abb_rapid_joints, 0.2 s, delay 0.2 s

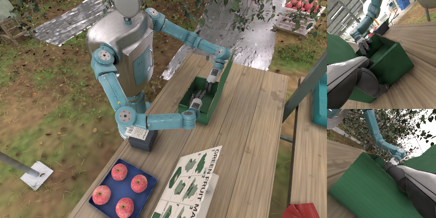R joints 66 37 -61 73 122 -61 -77, 551 -104 33, 1 44 -90, 2 90 44, 29, tips 52 105 74, 27 144 97, 4 153 102. L joints 69 22 -51 70 87 -78 -59, 567 82 29, -1 -6 -100, 4 100 -6, 22, tips 16 -32 123, 21 -69 125, 4 -69 125. Torso joints 212. Base. Camera 698 -720 810, -32 54 -78, 89 44 -6
T_ROB_R: MoveAbsJ [66.1,36.8,-60.6,73.4,122.3,-61.2,-77.5], vmax, fine, tool0;
T_ROB_R: g_MoveTo 28.7;
T_ROB_R: Set_thumb [52.2,104.8,74.1];
T_ROB_R: Set_index [27.0,143.6,97.1];
T_ROB_R: Set_middle [4.5,153.4,102.1];
T_ROB_L: MoveAbsJ [69.0,22.1,-51.1,70.2,86.9,-78.2,-58.8], vmax, fine, tool0;
T_ROB_L: g_MoveTo 21.8;
T_ROB_L: Set_thumb [15.6,-32.1,122.9];
T_ROB_L: Set_index [21.5,-68.5,125.0];
T_ROB_L: Set_middle [4.0,-69.4,124.7];
Set_torso [212.0];
Set_base [0.0,0.0,0.0];

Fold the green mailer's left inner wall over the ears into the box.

T_ROB_R: MoveAbsJ [63.8,36.0,-59.2,71.2,124.3,-61.7,-81.5], vmax, fine, tool0;
T_ROB_R: g_MoveTo 28.1;
T_ROB_R: Set_thumb [51.2,104.8,74.1];
T_ROB_R: Set_index [27.0,143.7,96.9];
T_ROB_R: Set_middle [4.0,152.9,102.3];
T_ROB_L: MoveAbsJ [66.3,22.8,-47.2,68.4,91.7,-77.0,-64.5], vmax, fine, tool0;
T_ROB_L: g_MoveTo 0.0;
T_ROB_L: Set_thumb [17.3,-52.0,116.5];
T_ROB_L: Set_index [19.9,-48.3,119.6];
T_ROB_L: Set_middle [4.1,-58.3,121.8];
